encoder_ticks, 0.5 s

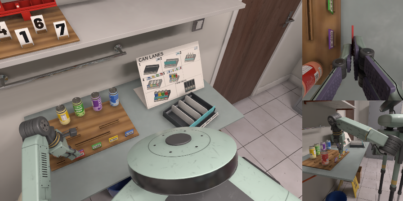R joints -89 108 63 109 45 102 72, 556 122 119, -8 -31 -95, -96 27 -1, 2. Torso joints 581. Base. Camera 20 252 948, 47 -51 -72, -71 -71 4
1041,3273,2762,3290,2554,3211,2862,2,581,0,0,2048

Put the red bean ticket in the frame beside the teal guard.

1042,3314,2660,3455,2449,3107,2645,0,580,0,0,2048
